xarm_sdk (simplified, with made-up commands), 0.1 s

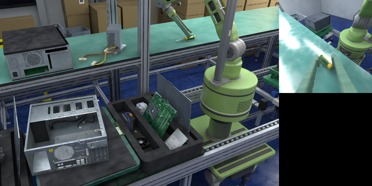R 504 31 1184, -41 -55 -72, -81 59 1, 56. Camera -1045 1199 1846, 76 -37 -53, -44 -90 0
arm.set_servo_cartesian([504.3, 31.0, 1183.9, 179.0, -43.6, -125.5])
arm.set_gripper_position(339)

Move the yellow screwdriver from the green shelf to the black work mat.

arm.set_servo_cartesian([504.6, 32.9, 1182.4, 179.1, -46.7, -116.7])
